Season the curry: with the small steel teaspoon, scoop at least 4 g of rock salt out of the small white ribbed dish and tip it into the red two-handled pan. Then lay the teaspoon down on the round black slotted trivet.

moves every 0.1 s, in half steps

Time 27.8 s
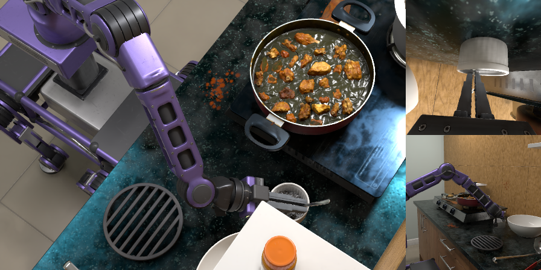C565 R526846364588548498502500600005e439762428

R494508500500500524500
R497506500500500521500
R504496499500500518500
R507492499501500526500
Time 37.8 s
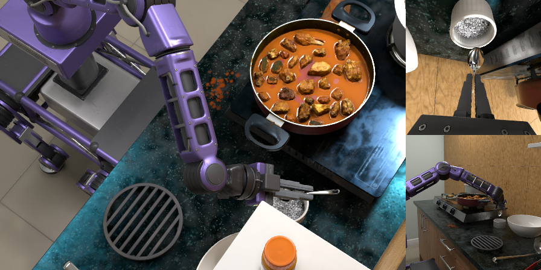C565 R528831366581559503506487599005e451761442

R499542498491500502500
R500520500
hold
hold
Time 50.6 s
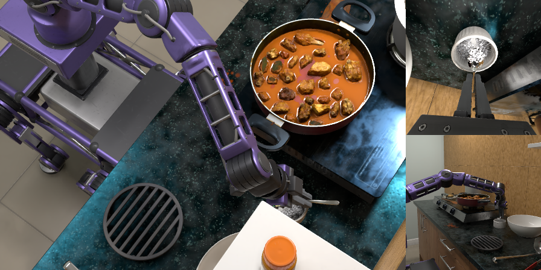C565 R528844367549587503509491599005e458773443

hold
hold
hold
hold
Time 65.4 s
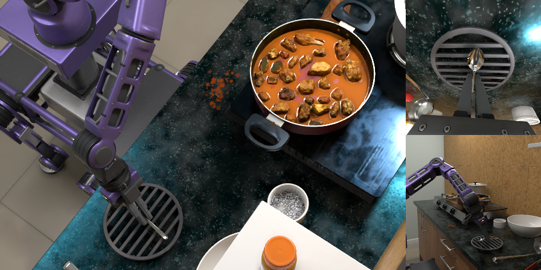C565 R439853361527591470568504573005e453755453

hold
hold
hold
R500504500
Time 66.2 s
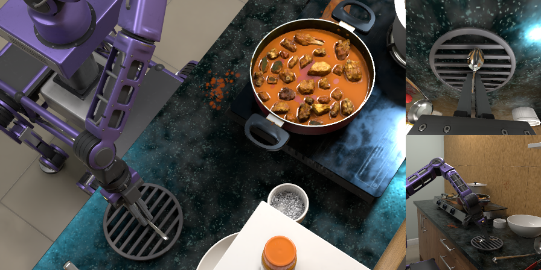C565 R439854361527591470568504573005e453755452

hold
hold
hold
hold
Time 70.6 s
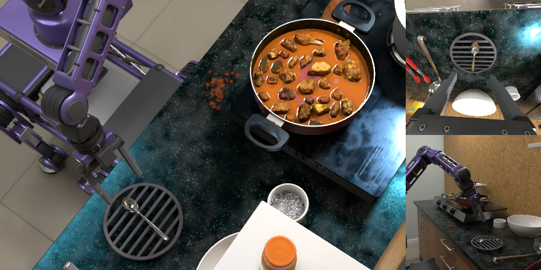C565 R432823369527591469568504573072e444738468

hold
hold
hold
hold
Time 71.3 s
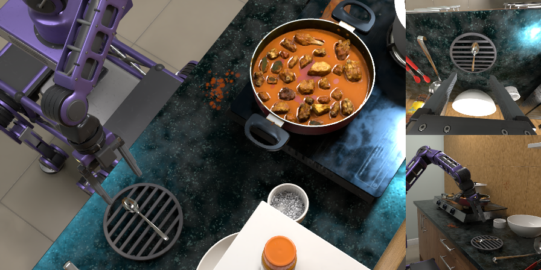C565 R432823369527591469568504573072e444738468

hold
hold
hold
hold
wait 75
done
